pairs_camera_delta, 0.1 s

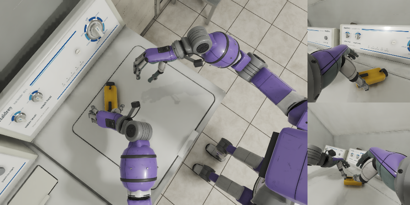R -32 -89 767, -46 66 60, -88 -25 -39, 30, tips 15 24 124, 21 69 125, 4 70 125, -12 70 122. L -182 20 857, -16 -34 93, 99 -8 14, 96, tips 15 10 124, 21 -104 124, 4 -104 125, -13 -102 122. Camera 948, 0 -19 -98

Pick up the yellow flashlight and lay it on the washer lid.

R: grip=+1 thumb thumb_x=+0 thumb_y=+0 thumb_z=+0 index index_x=+0 index_y=+0 index_z=+0 middle middle_x=+0 middle_y=+0 middle_z=+0 ring ring_x=+0 ring_y=+0 ring_z=+0 | L: position x=+0 y=-15 z=+2 rotation rx=+0.1 ry=+0.2 rz=+1.4 thumb thumb_x=+0 thumb_y=+2 thumb_z=-1 index index_x=+0 index_y=-2 index_z=-1 middle middle_x=+0 middle_y=-2 middle_z=+0 ring ring_x=+0 ring_y=-5 ring_z=+0
